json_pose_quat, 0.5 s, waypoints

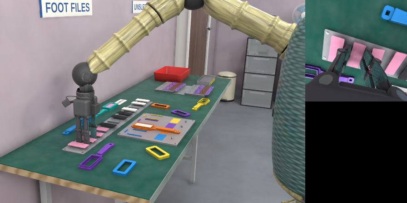R 820 106 27, 1 0 -100, 12 -99 0, 36. Camera 108 985 503, 43 -85 -29, -89 -46 3
{"arm": {"position": [0.820, 0.106, 0.027], "rotation": [0.000, -0.998, -0.059, -0.003], "gripper": 0.036}}

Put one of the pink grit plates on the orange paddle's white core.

{"arm": {"position": [0.818, 0.105, 0.041], "rotation": [0.003, -0.998, -0.057, -0.005], "gripper": 0.026}}
